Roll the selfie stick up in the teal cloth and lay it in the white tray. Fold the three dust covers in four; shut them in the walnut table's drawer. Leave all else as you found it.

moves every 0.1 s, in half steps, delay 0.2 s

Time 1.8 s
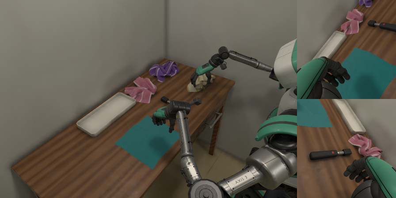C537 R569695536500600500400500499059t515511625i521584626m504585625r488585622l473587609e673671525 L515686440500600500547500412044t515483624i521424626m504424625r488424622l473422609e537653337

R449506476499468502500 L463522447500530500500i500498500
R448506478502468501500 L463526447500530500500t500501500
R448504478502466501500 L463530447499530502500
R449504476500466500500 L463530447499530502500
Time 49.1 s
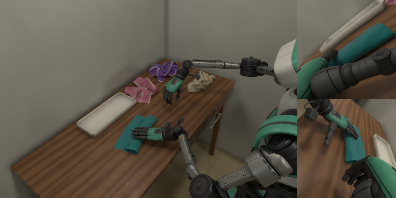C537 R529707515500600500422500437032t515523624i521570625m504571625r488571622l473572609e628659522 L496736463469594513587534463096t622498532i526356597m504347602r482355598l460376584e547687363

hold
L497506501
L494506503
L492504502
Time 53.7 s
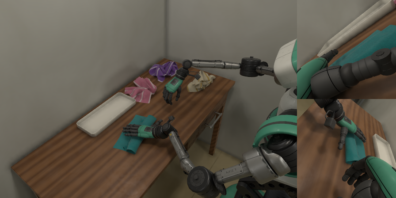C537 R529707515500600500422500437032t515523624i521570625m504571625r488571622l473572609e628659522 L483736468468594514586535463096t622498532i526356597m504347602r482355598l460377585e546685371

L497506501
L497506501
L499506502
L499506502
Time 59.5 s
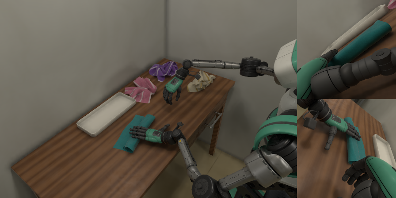C537 R529707515500600500422500437032t515523624i521570625m504571625r488571622l473572609e628659522 L491738465459589518581545463096t622498532i526356596m504347602r482355598l460375583e549690365

L491504504499500497500
L490504501
L490504501
L492504502
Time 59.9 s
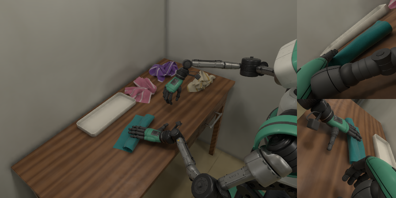C537 R529707514500600500422500437032t515523624i521570625m504571625r488571622l473572609e628659522 L489738466459590518582544463096t622498532i526356597m504347602r482355598l460375583e549689366

L492504502
L491504504
L491504504
L492502502
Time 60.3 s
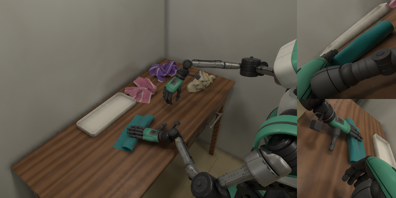C537 R529707515500600500422500437032t515523624i521570625m504571625r488571622l473572609e628659522 L487738467460590518582544463096t622498532i526356597m504347602r482355598l460375583e549689367

L492504502499500497500
L492504502
L492504502
L489504503
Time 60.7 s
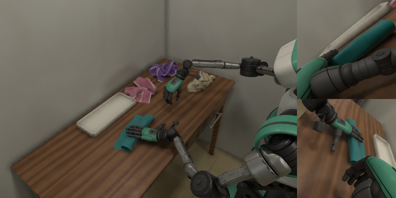C537 R529707515500600500422500437032t515523624i521570625m504571625r488571622l473572609e628659522 L486739467460590517582544463096t622498532i526356597m504347602r482355598l460376583e548689369

L489504503
L491502504
L492502502
L492504502
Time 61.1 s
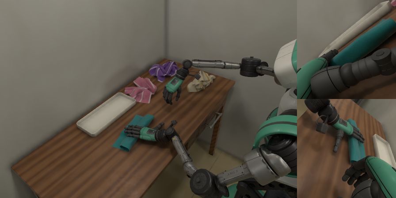C537 R529707515500600500422500437032t515523624i521570625m504571625r488571622l473572609e628659522 L484739468460590517582544463096t622498532i526356597m504347602r482355598l460376584e548688370

L492504502
L491502504
L491502504
L491504504
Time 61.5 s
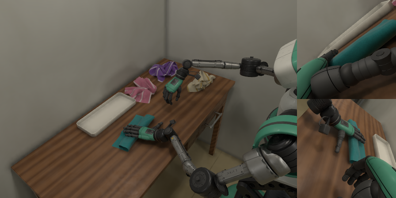C537 R529707515500600500422500437032t515523624i521570625m504571625r488571622l473572609e628659522 L482739469460590517582543463096t622498532i526356597m504347602r482355598l460376584e548688372

L492502502501500498500
L492502502
L491502504
L491502504499500497500
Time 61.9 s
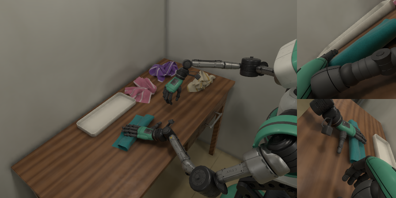C537 R529707515500600500422500437032t515523624i521570625m504571625r488571622l473572609e628659522 L480739470460590517582543463096t622498532i526356597m504347602r482355598l460376584e548688373

L492504502
L492504502501500498500
L492502502
hold
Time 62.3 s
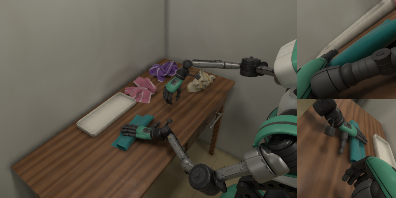C537 R529707515500600500422500437032t515523624i521570625m504571625r488571622l473572609e628659522 L479739470461591517583542463096t622498532i526356597m504347602r482355598l460376584e547687375

hold
L500500500500500500500
hold
hold
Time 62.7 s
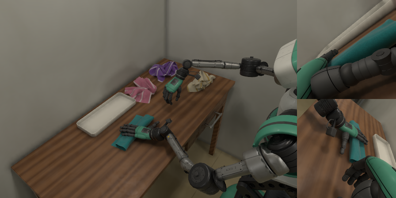C537 R529707515500600500422500437032t515523624i521570625m504571625r488571622l473572609e628659522 L478739471461591517583542463096t622498532i526356597m504347602r482355598l460376584e547687376

hold
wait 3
L497504501
hold
hold
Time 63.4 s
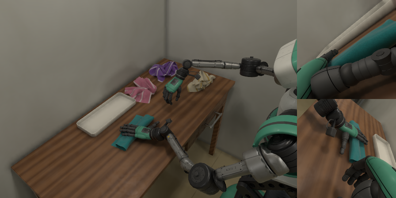C537 R529707515500600500422500437032t515523624i521570625m504571625r488571622l473572609e628659522 L478739471461590517582543463096t622498532i526356597m504347602r482355598l460377585e547687376

L500504500
L500506500
L501506498
L504506497
L505506496
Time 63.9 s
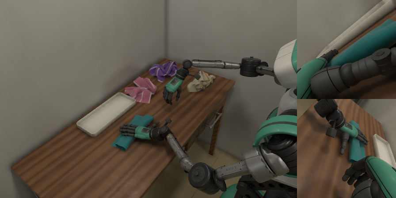C537 R529707514500600500422500437032t515523624i521570625m504571625r488571622l473572609e628659522 L477740471460590517582543463096t622498532i526356597m504347602r482355598l460376584e547687376

L507508495
L508508493
L508510493
L508512493
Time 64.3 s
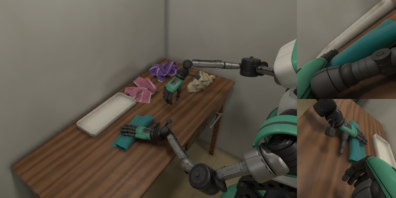C537 R529707515500600500422500437032t515523624i521570625m504571625r488571622l473572609e628659522 L478740470460590517582543463096t622498532i526356597m504347602r482355598l460376584e548687375

L508512493
L508512493
L508512493
L508514493
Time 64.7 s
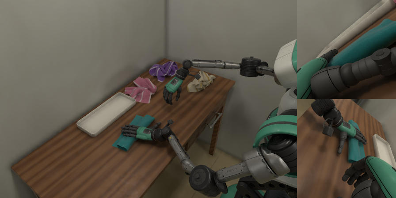C537 R529707515500600500422500437032t515523624i521570625m504571625r488571622l473572609e628659522 L480740470460590517582543462096t622498532i526356596m504347602r482355598l460375583e548688374

L510514494
L511514492
L509514492
L509514492
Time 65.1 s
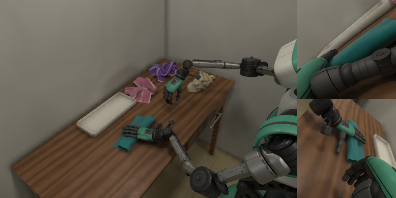C537 R529707514500600500422500437032t515523624i521570625m504571625r488571622l473572609e628659522 L481740469460590517582543462096t622498532i526356596m504347602r482355598l460375583e548688373

L509514492
L509516492
L509516492
L511514492
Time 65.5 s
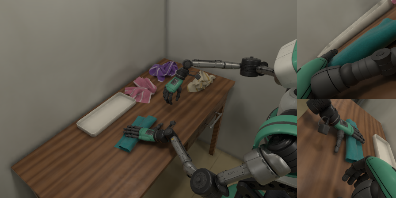C537 R529707514500600500422500437032t515523624i521570625m504571625r488571622l473572609e628659522 L483740468460590517582543462096t622498532i526355596m504347602r482355598l460375583e548689371

L511516492
L509516492
L509516492
L511516492
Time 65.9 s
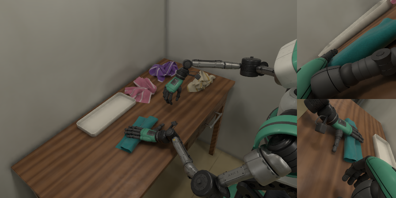C537 R529707514500600500422500437032t515523624i521570625m504571625r488571622l473572609e628659522 L484740467460590517582543462096t622498532i526355596m504347602r482355598l460375583e549689370

L511516492
L509516492
L509516492
L509516492
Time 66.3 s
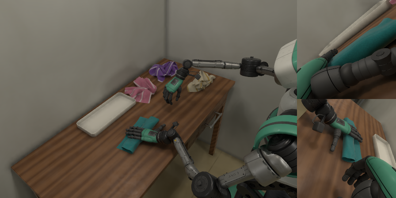C537 R529707514500600500422500437032t515523624i521570625m504571625r488571622l473572609e628659522 L486740466460590517582543462096t622498532i526355596m504347602r482355598l460375583e549690368

L509516492
L511516492
L511516492
L511516492
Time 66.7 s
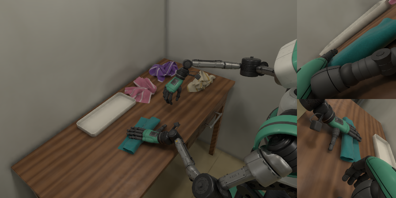C537 R529707515500600500422500437032t515523624i521570625m504571625r488571622l473572609e628659522 L488740465460590517582543462096t622498532i527355596m504347602r482355598l461375583e550690367

L511516492
L511516492
L509516492
L509516492
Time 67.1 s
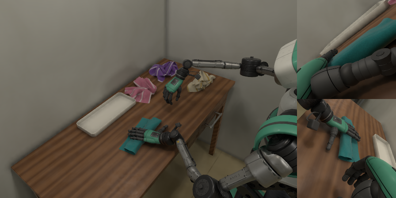C537 R529707514500600500422500437032t515523624i521570625m504571625r488571622l473572609e628659522 L489740464460590517582543462096t622498532i526355596m504347602r482355598l460375583e550691365

L510516490
L512516491
L511516492
L511516492
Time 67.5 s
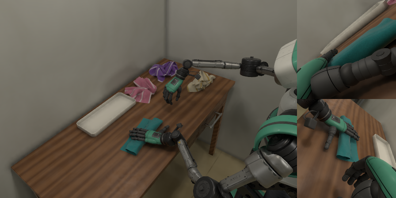C537 R529707515500600500422500437032t515523624i521570625m504571625r488571622l473572609e628659522 L491740463460590517582543462096t622498532i527355596m504347602r482355598l461375583e550691364

L511516492
L511516492
L509516492
L509516492
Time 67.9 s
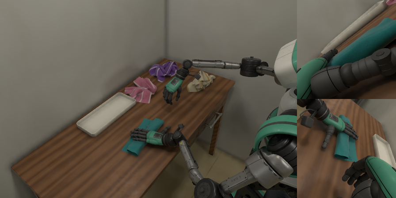C537 R529707514500600500422500437032t515523624i521570625m504571625r488571622l473572609e628659522 L493740462460590517582543462096t622498532i526355596m504347602r482355598l461375583e551691362

L511516492
L512516491
L512516491
L511518492
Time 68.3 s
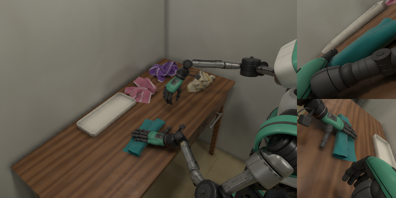C537 R529707515500600500422500437032t515523624i521570625m504571625r488571622l473572609e628659522 L494740461460590517582543462096t622498532i526355596m504347602r482355598l460375583e551691361

L511516492
L511516492
L511516492
hold
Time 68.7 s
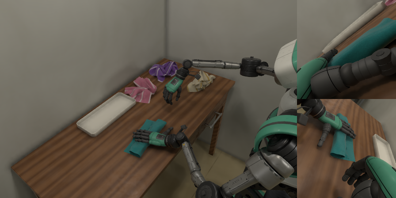C537 R529707515500600500422500437032t515523624i521570625m504571625r488571622l473572609e628659522 L496740460460590517582543462096t622498532i527355595m504347602r482355598l461375582e552692360

hold
hold
L505508496
L505498496
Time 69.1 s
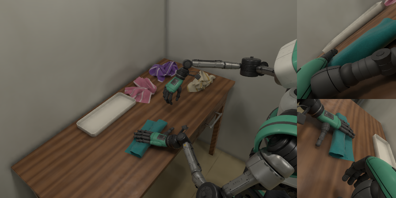C537 R529707514500600500422500437032t515523624i521570625m504571625r488571622l473572609e628659522 L497740459460590517582543463096t622498532i527355595m504347602r482355598l461375582e552692359

L502484497
L499470497
L500460500501500498500
L500458500499500497500
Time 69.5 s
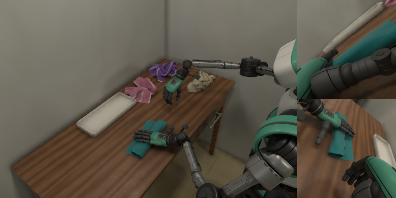C537 R529707515500600500422500437032t515523624i521570625m504571625r488571622l473572609e628659522 L498737459461591517583542463096t622498532i526356597m504347602r482355598l461377585e552692358

L498466499497502494500
L498484499
hold
L500498500
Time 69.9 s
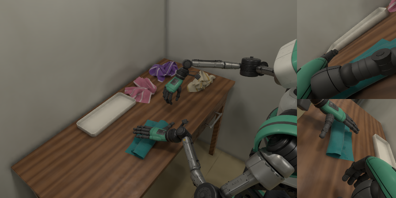C537 R529707515500600500422500437032t515523624i521570625m504571625r488571622l473572609e628659522 L497730459464592516584539462096t622498532i526356597m504347602r482355598l461377585e550689357

L498492499497500496500
R500498500 L498486499496502491500
L497476498493504484500
L496466495489506478500
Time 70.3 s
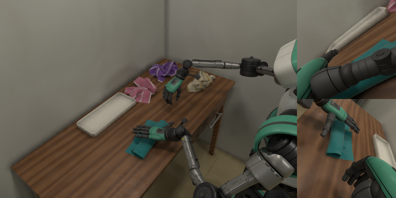C537 R529707515500600500422500437032t515523624i521570625m504571625r488571622l473572609e628659522 L497729459466593515584537461096t622498532i526356597m504347602r482355598l461377585e549689357

L497460496487508474500
L495458497485508473500
L495458497483508472500
L495458497484508471500
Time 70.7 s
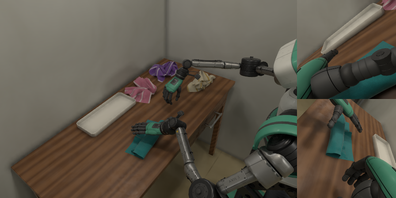C537 R529707515500600500422500437032t515523624i521570625m504571625r488571622l473572609e628659522 L497722458483598508587519454096t622498532i526356597m504347602r482355598l461377585e545684358

L495458497486506472500
L495458497485506473500
L497464496486508476500
L499468497491506479500
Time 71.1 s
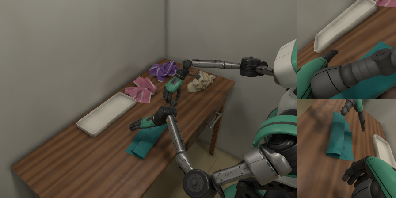C537 R529707515500600500422500437032t515523624i521570625m504571625r488571622l473572609e628659522 L496713457504600496586495449096t622498532i526356597m504347602r482355598l461377585e540678364

L498478499494504485500
L498488499495502493500
hold
hold
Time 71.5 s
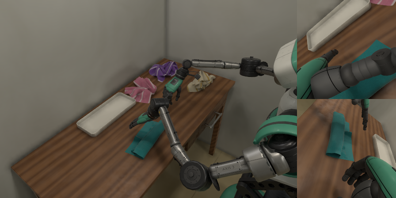C537 R529707515500600500422500437032t515523624i521570625m504571625r488571622l473572609e628659522 L496707456517598489582480446096t622498532i526356597m504347602r482355598l460377585e537673370

L500500500
Lt498504508i500503503m500501501
Lt487513537i498512512m500509508r501503503
Lt464518563i496522519m500522517r502513512l502504505
Lt436515570i495530521m500536519r503521516l506510511
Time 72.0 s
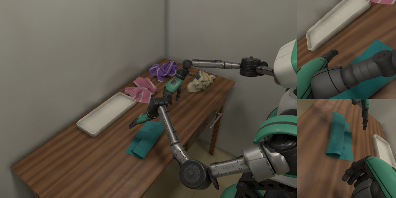C537 R529707515500600500422500437032t515523624i521570625m504571625r488571622l473572609e628659522 L496707456517598488582479446096t621501537i526358599m504347603r482356598l460377585e537673370

Lt412502554i497521514m500534514r504524516l510515514
Lt433495528i498516508r503524512l508511510
Lt463493510m500511502
Lt485496502r501510504l503505503
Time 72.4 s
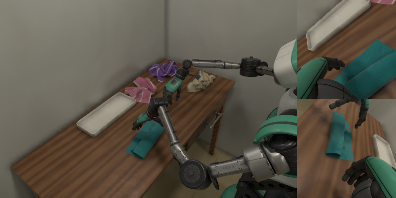C537 R529707515500600500422500437032t515523624i521570625m504571625r488571622l473572609e628659522 L496707456517598488582479446096t542518619i521387621m504386624r486380616l468389598e537673370

Lt492497501i500501500m500504500r500505502
L500504500502500501500t495492501i500505501m500508500r500508501l501507504
L499512502503498504500t498490501m500511500r500511500l500505503
L497522501503498506500m500505500r500505500l500504502
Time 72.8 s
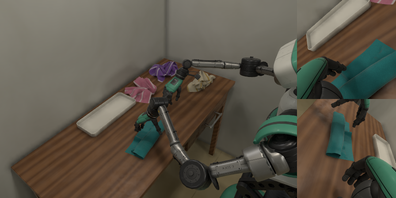C537 R529707515500600500422500437032t515523624i521570625m504571625r488571622l473572609e628659522 L496707456517598488582479446096t516512623i521397625m504394625r487394622l472398604e537673370

L496530500505498507500m500505500r500504500e503508486
L497534501507496508500r500502500
L496536503506496510500i501496498
L496534503506498510500t499498500i501492498m499500500
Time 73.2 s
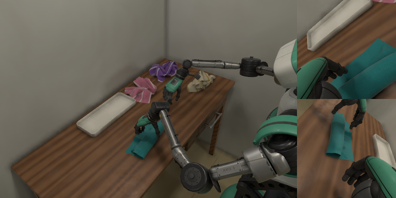C537 R529707515500600500422500437032t515523624i521570625m504571625r488571622l473572609e628659522 L495713456513599492584485447083t516502624i520404627m505403625r487402622l472403606e538674368

L497532501505498507500t500492501i500495499m499502500
L500526500504498505500t499500500m499500500
L500522500503500504500t500502500i500501499
L500516500503500504500m500499500
